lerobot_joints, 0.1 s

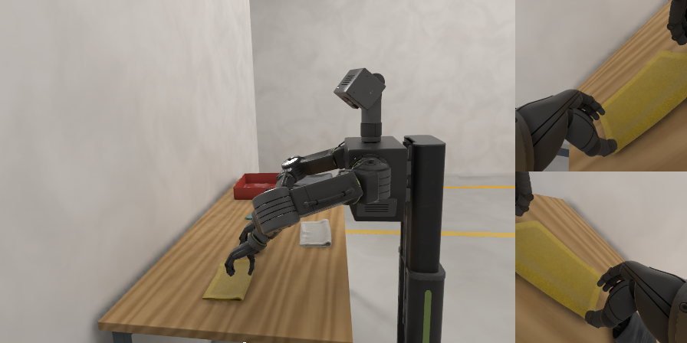R joints 72 32 -100 118 26 -81 95, 475 -52 87, 7 0 -100, 100 1 7, 43, tips 13 12 104, 18 67 105, 3 67 105, -11 68 102, -24 70 91. L joints 90 45 -121 124 26 -67 103, 473 143 88, 7 0 -100, -100 -1 -7, 43, tips 13 -11 104, 18 -68 105, 3 -67 105, -10 -68 102, -23 -70 92. Torso joints 748. Base. Camera 182 1235 676, 19 -96 -22, -98 -18 -6
{"right_j1.pos": 72.3, "right_j2.pos": 32.4, "right_j3.pos": -100.2, "right_j4.pos": 117.6, "right_j5.pos": 25.8, "right_j6.pos": -81.2, "right_j7.pos": 95.4, "right_grip.pos": 53, "right_thumb_x.pos": 12.6, "right_thumb_y.pos": 11.6, "right_thumb_z.pos": 104.2, "right_index_x.pos": 18.1, "right_index_y.pos": 67.2, "right_index_z.pos": 105.3, "right_middle_x.pos": 3.1, "right_middle_y.pos": 67.1, "right_middle_z.pos": 105.2, "right_ring_x.pos": -10.6, "right_ring_y.pos": 67.9, "right_ring_z.pos": 101.9, "right_little_x.pos": -23.6, "right_little_y.pos": 69.8, "right_little_z.pos": 91.3, "left_j1.pos": 89.8, "left_j2.pos": 44.8, "left_j3.pos": -121.2, "left_j4.pos": 124.2, "left_j5.pos": 25.8, "left_j6.pos": -67.3, "left_j7.pos": 103.3, "left_grip.pos": 54, "left_thumb_x.pos": 12.5, "left_thumb_y.pos": -11.5, "left_thumb_z.pos": 104.3, "left_index_x.pos": 18.0, "left_index_y.pos": -67.5, "left_index_z.pos": 105.2, "left_middle_x.pos": 2.9, "left_middle_y.pos": -67.2, "left_middle_z.pos": 104.9, "left_ring_x.pos": -10.5, "left_ring_y.pos": -68.1, "left_ring_z.pos": 102.1, "left_little_x.pos": -22.8, "left_little_y.pos": -70.1, "left_little_z.pos": 92.1, "t1.pos": 747.6, "forward.pos": 0.0, "left.pos": 0.0, "turn_left.pos": 0.0}

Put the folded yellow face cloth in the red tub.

{"right_j1.pos": 72.1, "right_j2.pos": 32.2, "right_j3.pos": -100.3, "right_j4.pos": 117.3, "right_j5.pos": 25.6, "right_j6.pos": -81.1, "right_j7.pos": 95.4, "right_grip.pos": 53, "right_thumb_x.pos": 12.8, "right_thumb_y.pos": 12.1, "right_thumb_z.pos": 104.2, "right_index_x.pos": 18.1, "right_index_y.pos": 66.6, "right_index_z.pos": 105.3, "right_middle_x.pos": 3.2, "right_middle_y.pos": 67.3, "right_middle_z.pos": 105.2, "right_ring_x.pos": -10.6, "right_ring_y.pos": 67.3, "right_ring_z.pos": 102.0, "right_little_x.pos": -22.6, "right_little_y.pos": 68.8, "right_little_z.pos": 91.3, "left_j1.pos": 89.4, "left_j2.pos": 44.7, "left_j3.pos": -121.3, "left_j4.pos": 124.0, "left_j5.pos": 25.4, "left_j6.pos": -67.3, "left_j7.pos": 103.6, "left_grip.pos": 54, "left_thumb_x.pos": 12.6, "left_thumb_y.pos": -11.2, "left_thumb_z.pos": 104.2, "left_index_x.pos": 17.9, "left_index_y.pos": -66.9, "left_index_z.pos": 105.2, "left_middle_x.pos": 2.9, "left_middle_y.pos": -67.4, "left_middle_z.pos": 104.9, "left_ring_x.pos": -10.4, "left_ring_y.pos": -67.5, "left_ring_z.pos": 102.1, "left_little_x.pos": -22.8, "left_little_y.pos": -69.6, "left_little_z.pos": 92.1, "t1.pos": 747.6, "forward.pos": -0.1, "left.pos": -0.2, "turn_left.pos": 0.0}
